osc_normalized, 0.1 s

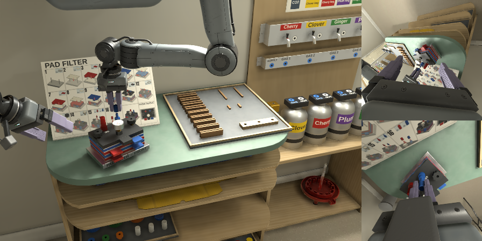R 132 32 161, 0 0 -100, -8 -100 0, 16. L -139 175 244, 41 -54 -73, 35 84 -43, 94. Base. Camera -954 -77 735, 85 -9 -51, -12 -99 -1

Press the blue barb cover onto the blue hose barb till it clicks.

[-0.002, 0.001, -0.009, 0.000, 0.001, -0.007, 0.79, 0.000, 0.000, 0.000, 0.000, 0.000, 0.000, -1.00, 0.000, 0.000, 0.000]
